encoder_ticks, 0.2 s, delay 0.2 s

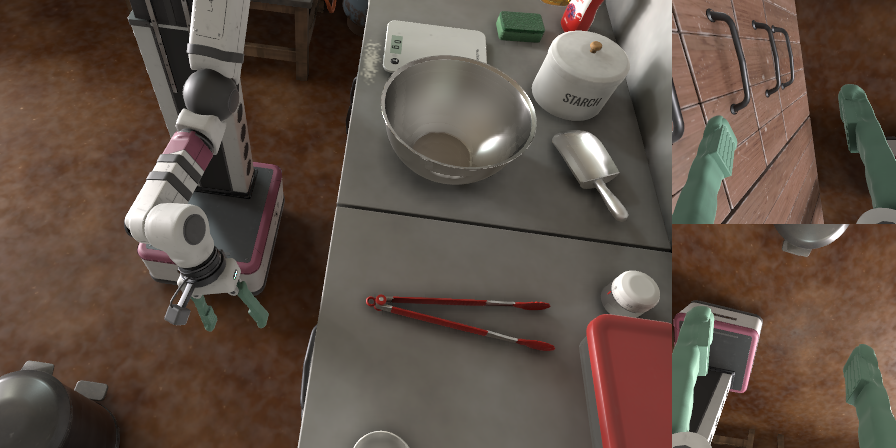R joints 50 5 53 9 -101 11, 562 -212 863, 0 0 -100, 0 -100 0, 100. L joints 34 0 53 -20 -75 16, 551 276 781, 25 33 -91, 9 -94 -32, 80. Torso joints 782. Camera 829 445 1572, -53 -3 -85, -13 99 5
2620,2103,2648,2153,902,2176,100,2436,2045,2653,1821,1198,2231,80,782

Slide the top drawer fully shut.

done
